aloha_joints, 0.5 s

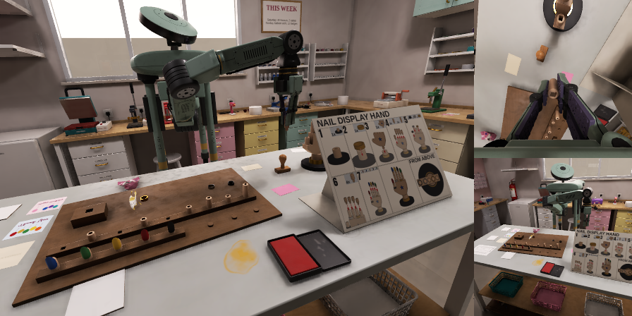R joints 13 117 -75 92 -61 102 -27, 595 309 229, -1 0 -100, 92 39 -1, 15. Torso joints 610. Base. Camera 1282 -126 378, -89 31 -34, 34 94 -6
[0.224, 2.050, -1.315, 1.606, -1.064, 1.782, -0.469, 0.12, 0.610, 0.000, 0.000, 0.000]

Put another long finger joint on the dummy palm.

[-0.168, 2.057, -1.389, 1.288, -1.137, 1.853, -0.421, 0.00, 0.609, 0.000, 0.000, 0.000]
